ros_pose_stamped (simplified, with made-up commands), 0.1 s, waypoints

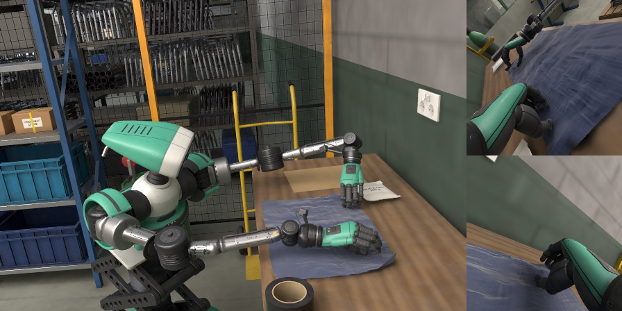R 845 138 27, 59 44 -68, 68 19 71, 29, tips 15 26 124, 21 70 126, 4 70 125, -13 71 122, -28 73 109. L 663 399 15, -1 0 -100, -35 94 0, 24, tips 15 -27 124, 21 -65 125, 4 -67 125, -13 -67 122, -28 -69 109. Camera 1200 -800 642, -62 72 -31, 77 63 -10
right_pose: {position: {x: 0.8453, y: 0.1376, z: 0.0272}, orientation: {x: 0.512, y: 0.759, z: 0.379, w: 0.133}}
right_gripper: {position: 0.0290}
right_thumb: {thumb_x: 0.0154, thumb_y: 0.0260, thumb_z: 0.1239}
right_index: {index_x: 0.0209, index_y: 0.0699, index_z: 0.1259}
right_middle: {middle_x: 0.0040, middle_y: 0.0703, middle_z: 0.1253}
right_ring: {ring_x: -0.0126, ring_y: 0.0714, ring_z: 0.1219}
right_little: {little_x: -0.0277, little_y: 0.0729, little_z: 0.1090}
left_pose: {position: {x: 0.6630, y: 0.3989, z: 0.0150}, orientation: {x: 0.176, y: -0.984, z: -0.002, w: 0.004}}
left_gripper: {position: 0.0243}
left_thumb: {thumb_x: 0.0149, thumb_y: -0.0269, thumb_z: 0.1241}
left_index: {index_x: 0.0211, index_y: -0.0651, index_z: 0.1250}
left_middle: {middle_x: 0.0039, middle_y: -0.0673, middle_z: 0.1249}
left_ring: {ring_x: -0.0126, ring_y: -0.0673, ring_z: 0.1218}
left_little: {little_x: -0.0280, little_y: -0.0695, little_z: 0.1092}

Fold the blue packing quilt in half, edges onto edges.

right_pose: {position: {x: 0.8344, y: 0.1335, z: 0.0274}, orientation: {x: 0.509, y: 0.762, z: 0.379, w: 0.131}}
right_gripper: {position: 0.0330}
right_thumb: {thumb_x: 0.0145, thumb_y: 0.0214, thumb_z: 0.1241}
right_index: {index_x: 0.0209, index_y: 0.0698, index_z: 0.1259}
right_middle: {middle_x: 0.0040, middle_y: 0.0703, middle_z: 0.1249}
right_ring: {ring_x: -0.0126, ring_y: 0.0713, ring_z: 0.1220}
right_little: {little_x: -0.0275, little_y: 0.0735, little_z: 0.1090}
left_pose: {position: {x: 0.6524, y: 0.4001, z: 0.0099}, orientation: {x: 0.175, y: -0.985, z: -0.005, w: -0.001}}
left_gripper: {position: 0.0316}
left_thumb: {thumb_x: 0.0150, thumb_y: -0.0227, thumb_z: 0.1251}
left_index: {index_x: 0.0210, index_y: -0.0727, index_z: 0.1260}
left_middle: {middle_x: 0.0039, middle_y: -0.0687, middle_z: 0.1259}
left_ring: {ring_x: -0.0126, ring_y: -0.0693, ring_z: 0.1218}
left_little: {little_x: -0.0280, little_y: -0.0714, little_z: 0.1092}
